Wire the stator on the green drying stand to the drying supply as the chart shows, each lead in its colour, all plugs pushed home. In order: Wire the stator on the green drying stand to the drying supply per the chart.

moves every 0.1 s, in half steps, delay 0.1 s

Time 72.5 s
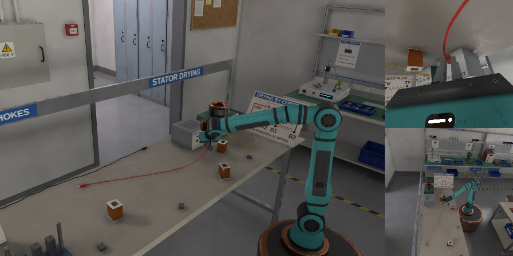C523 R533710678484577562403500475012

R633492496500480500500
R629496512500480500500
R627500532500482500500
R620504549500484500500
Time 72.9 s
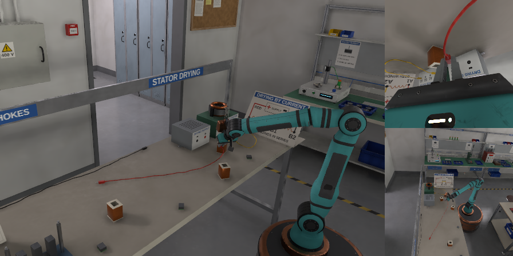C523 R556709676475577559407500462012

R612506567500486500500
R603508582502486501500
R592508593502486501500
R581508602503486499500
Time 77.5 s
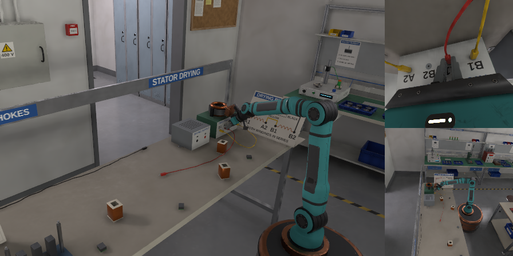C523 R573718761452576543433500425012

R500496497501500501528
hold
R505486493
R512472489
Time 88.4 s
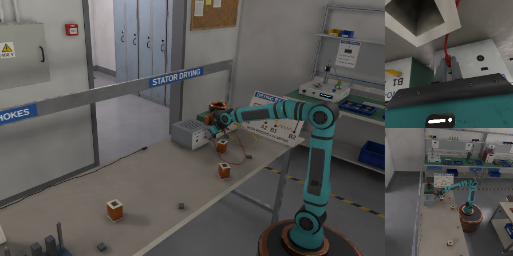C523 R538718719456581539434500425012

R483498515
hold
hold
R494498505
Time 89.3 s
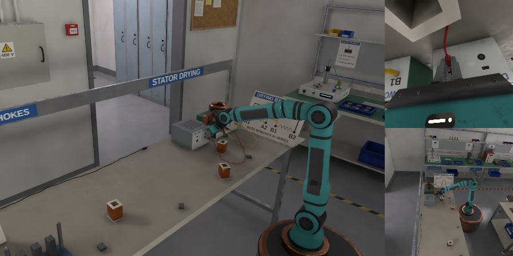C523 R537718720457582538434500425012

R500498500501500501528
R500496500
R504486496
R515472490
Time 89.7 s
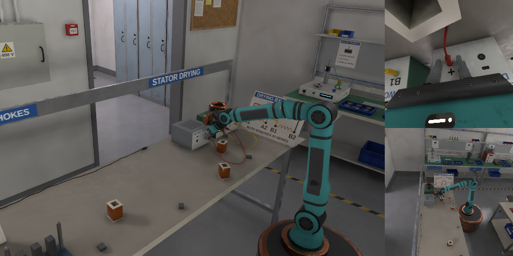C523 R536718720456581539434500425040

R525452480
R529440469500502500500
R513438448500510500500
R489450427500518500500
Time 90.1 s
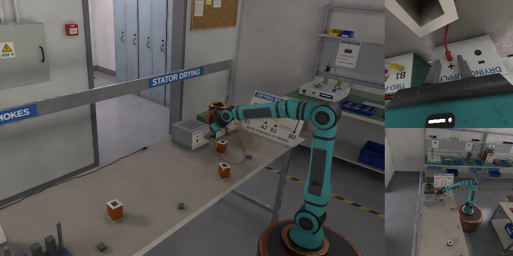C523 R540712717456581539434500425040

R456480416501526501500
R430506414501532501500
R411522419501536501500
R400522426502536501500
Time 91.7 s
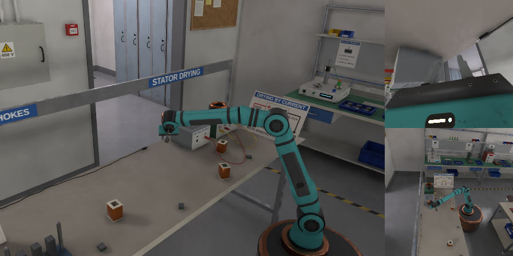C523 R470708689490579561401500484040

R380512510502528502500
R387514510502528502500
R408510506502522500500
R430508505502516500500
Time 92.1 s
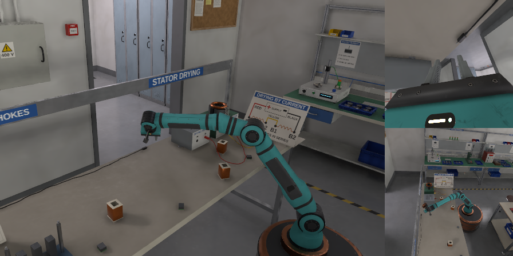C523 R449711690501578562400500502040

R462502504502508500500
hold
hold
hold
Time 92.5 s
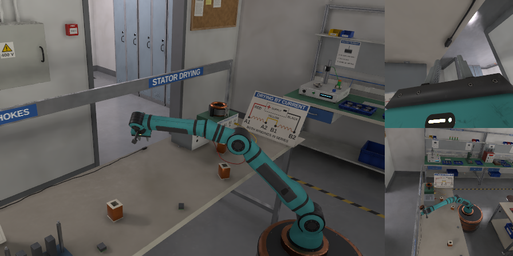C523 R439712691506578562400500509040

hold
R501516510500504500503
R500538522500506500505
R499566536500508500500
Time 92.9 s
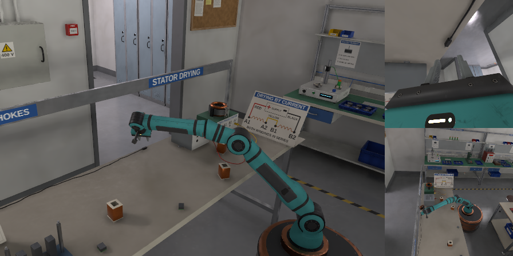C523 R439712691506578563400500509043

R498578540500508500500
R502572532
R503558520
R503532508
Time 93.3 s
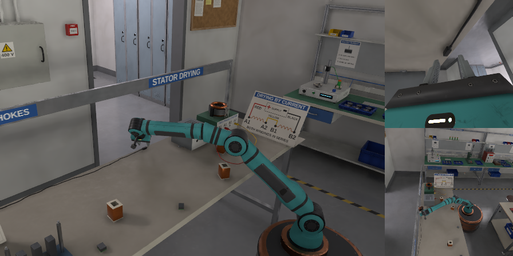C523 R438726697509578562401500514045

hold
hold
R502496500500500500496
hold
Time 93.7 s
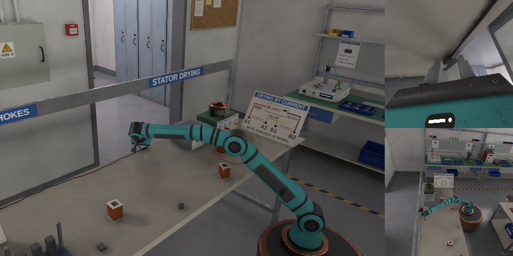C523 R438730698509578562401500514045

hold
R504496499
R504496499500500502460
hold
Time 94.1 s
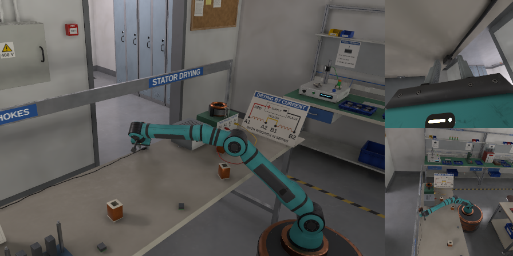C523 R438730698509578562401500514041

hold
hold
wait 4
R502494500
hold
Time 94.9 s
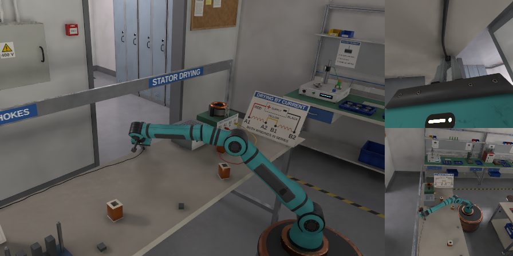C523 R438730698509578562401499514012

hold
hold
R504472499
R508448499
R531424493500496500500
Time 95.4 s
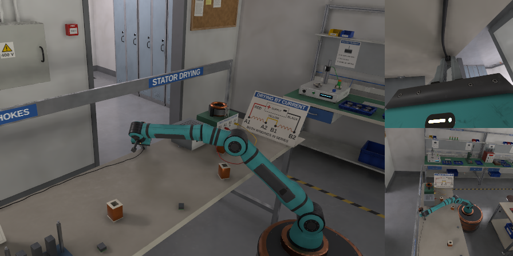C523 R438729698509578562401499514012

R559424485500492500500
R592438479500486500500
R613460472500484500500
R625480469500482500500
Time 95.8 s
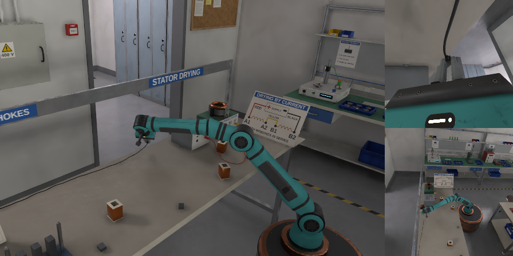C523 R446717697506578563401500510012

R630486468500482500500
R631486468500482500500
R629484470500482500500
R628484469500482500500
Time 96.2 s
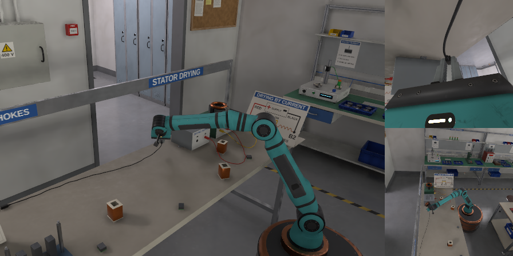C523 R468715691499577564400499499012

R629484471500482500500
R630486471500482500500
R631486474500482500500
R632488476500484500500
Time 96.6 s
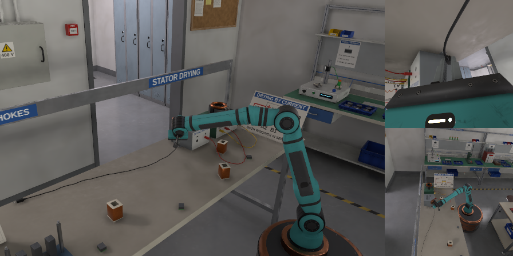C523 R491712686491577564401499488012

R633488480500484500500
R631488481500486498500
R632488484500486498500
R633490486500486500500
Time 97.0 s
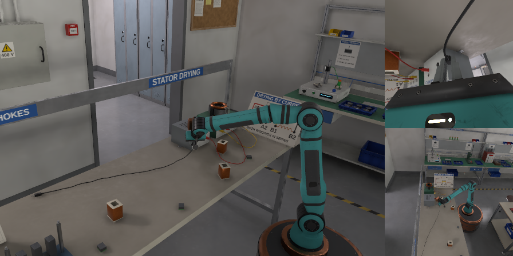C523 R514711682485576563403499477012

R633490488500486500500
R636490490500488500500
R634492493500488500500
R633494497500488500500
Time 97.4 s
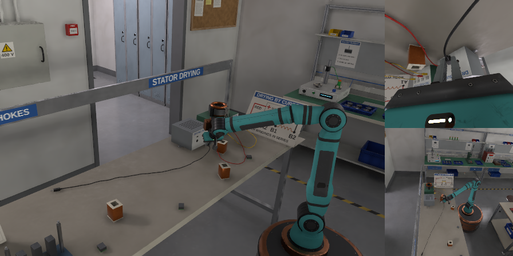C523 R537710680480576562405500469012

R632494503500486500500
R630496518500486500500
R626498534502486501500
R618504554502486501500
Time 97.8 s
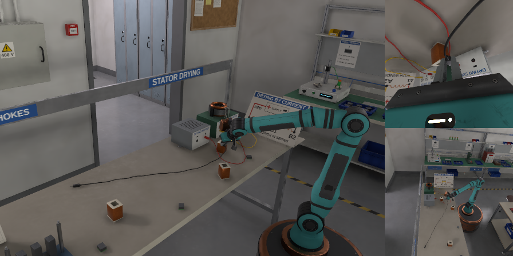C523 R560709681474576560408499461012

R607506570503484499500
R594510587501484498500
R585510597503482499500
R573510608502482501500
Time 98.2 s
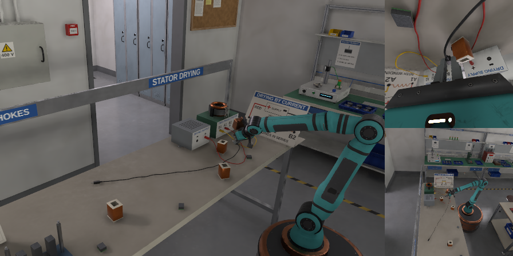C523 R580710692468576557412499452012

R564508613502482501500
R550506621502484501500
R540506625503482499500
R530502628503482500500
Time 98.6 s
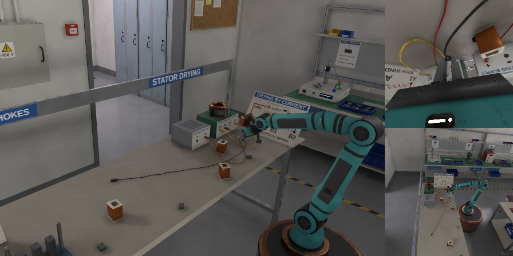C523 R591712712462575553418499443012

R522502631503482500500
R517500630502482501500
R516502631502482501500
R514500630501482501500
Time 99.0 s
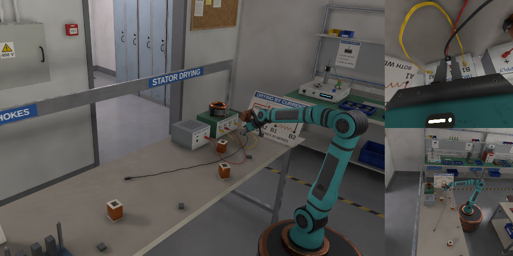C523 R596713735456575549425499434012

R508502626503482500500
R489508608503486500500
R471516586
R460518560
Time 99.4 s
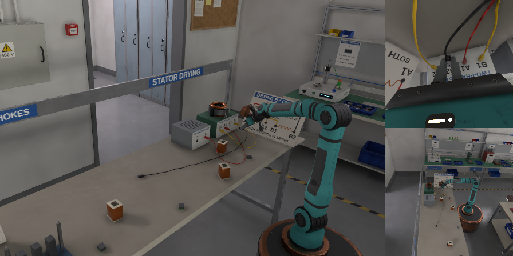C523 R597714757451575544433499426012

R461514543
R475508523
R488502508
hold
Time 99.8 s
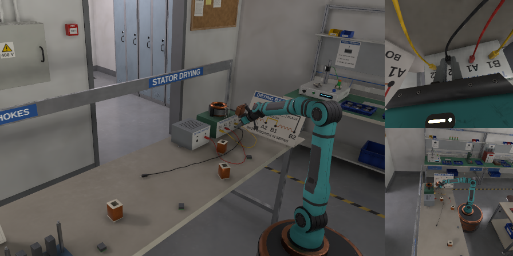C523 R590718767450575544433500425012

hold
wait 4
R499498499
R497498497
hold
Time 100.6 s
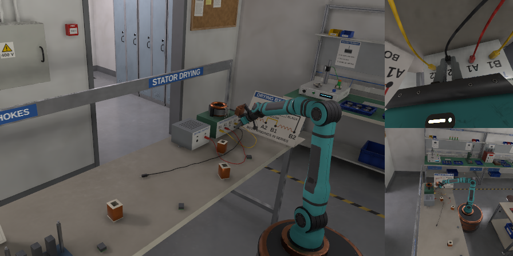C523 R590718767450574544433500425012

R500498497
hold
hold
R491500508
R481500517499498499500
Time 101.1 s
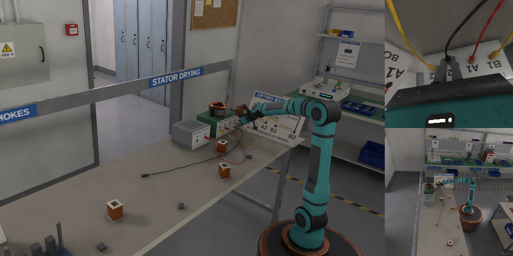C523 R590718767450574544433500425012

R476502521
R478500517
R484498512
R484494512501500502500
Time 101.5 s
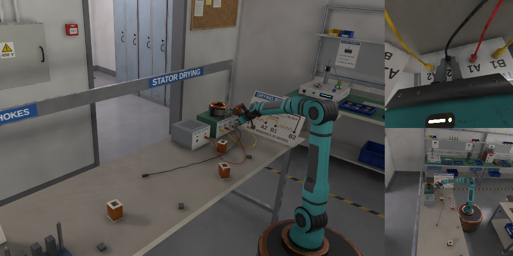C523 R586719770450575543434500425012

R483496515
R482496516
R483496514
R483496514
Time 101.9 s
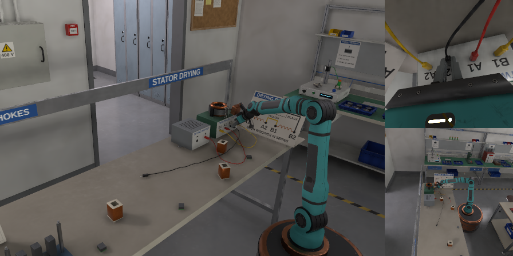C523 R584718772450576543434500425012

hold
hold
R495498504
R498498501
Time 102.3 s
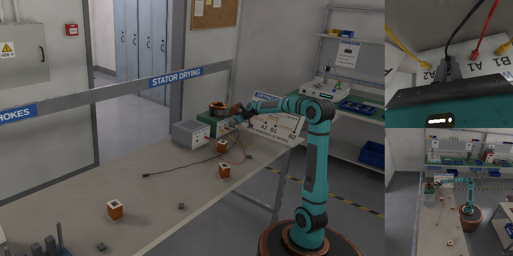C523 R583718773451576542434499425012

R502498499
hold
R500496497
R500496497
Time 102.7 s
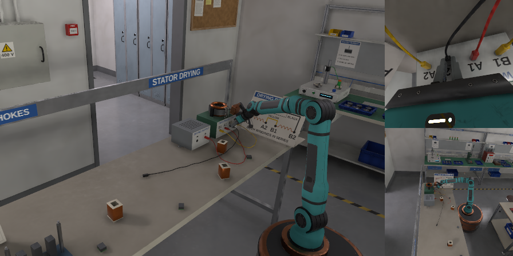C523 R583718772450575543434500425012

hold
hold
R500496500501500502528
hold
R506486495
